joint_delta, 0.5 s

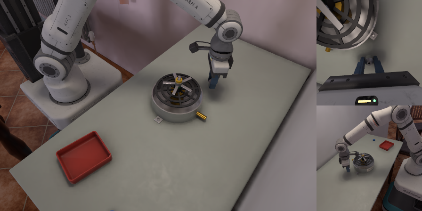R joints -37 29 93 0 57 -3, 509 337 51, 1 0 -100, -65 76 -1, 26. Torso joints 363. Camera 719 -205 604, -40 47 -79, 75 66 1

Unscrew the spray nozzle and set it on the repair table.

R499532512500460616474
